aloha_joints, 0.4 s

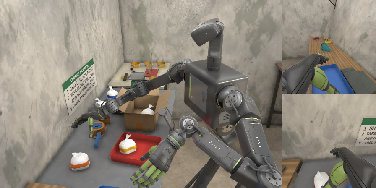R joints 53 35 -58 89 9 -70 113, 668 -223 216, 56 27 -78, 59 -80 14, 96, tips 16 -19 119, 21 113 120, 4 114 121, -13 114 117, -28 112 97. L joints 36 63 -26 135 23 -88 117, 500 303 366, 68 -31 -67, -52 -85 -13, 96, tips 15 12 123, 21 -106 124, 4 -106 125, -13 -107 122, -28 -104 102. Torso joints 472. Base. Camera 655 898 959, -26 -86 -45, -95 31 -5
[0.621, 1.099, -0.458, 2.362, 0.403, -1.542, 2.047, 1.00, 0.015, 0.012, 0.123, 0.021, -0.106, 0.124, 0.004, -0.106, 0.125, -0.013, -0.107, 0.122, -0.028, -0.104, 0.102, 0.931, 0.619, -1.007, 1.556, 0.154, -1.230, 1.979, 1.00, 0.016, -0.019, 0.119, 0.021, 0.113, 0.120, 0.004, 0.114, 0.121, -0.013, 0.114, 0.117, -0.028, 0.112, 0.097, 0.472, 0.000, 0.000, 0.000]

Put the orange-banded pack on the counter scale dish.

[0.621, 1.099, -0.457, 2.362, 0.404, -1.542, 2.047, 1.00, 0.015, 0.012, 0.123, 0.021, -0.106, 0.124, 0.004, -0.106, 0.125, -0.013, -0.107, 0.122, -0.028, -0.104, 0.102, 0.875, 0.407, -1.017, 1.301, -0.117, -1.301, 2.237, 1.00, 0.016, -0.020, 0.119, 0.021, 0.113, 0.120, 0.004, 0.114, 0.122, -0.013, 0.114, 0.117, -0.028, 0.112, 0.097, 0.472, 0.000, 0.000, 0.000]
